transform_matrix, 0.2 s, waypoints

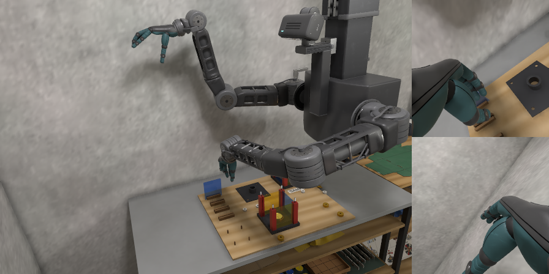R 666 -286 709, 59 -6 -80, 80 -7 59, 96, tips 15 -12 123, 21 106 124, 4 106 125, -13 107 122. L 419 -165 152, 0 0 -100, 6 100 0, 24, tips 15 -27 124, 24 -66 125, 7 -66 125, -10 -40 66. Base. Camera 808 879 830, -25 -88 -39, -94 31 -10
right matrix: 0.086 0.802 0.591 0.666 0.996 -0.066 -0.056 -0.286 -0.006 0.594 -0.805 0.709; gripper: 0.096; thumb: 0.015 -0.012 0.123; index: 0.021 0.106 0.124; middle: 0.004 0.106 0.125; ring: -0.013 0.107 0.122
left matrix: -0.998 0.062 0.002 0.419 0.062 0.998 0.001 -0.165 -0.002 0.001 -1.000 0.152; gripper: 0.024; thumb: 0.015 -0.027 0.124; index: 0.024 -0.066 0.125; middle: 0.007 -0.066 0.125; ring: -0.010 -0.040 0.066
base: 0.000 0.000 0.000

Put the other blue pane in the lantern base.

right matrix: 0.086 0.802 0.591 0.666 0.996 -0.066 -0.055 -0.286 -0.006 0.593 -0.805 0.709
left matrix: -0.999 0.032 0.014 0.475 0.031 0.999 -0.013 -0.232 -0.014 -0.013 -1.000 0.140; gripper: 0.025; thumb: 0.015 -0.026 0.124; index: 0.024 -0.067 0.125; middle: 0.007 -0.067 0.125; ring: -0.010 -0.041 0.065
base: -0.001 0.000 0.000
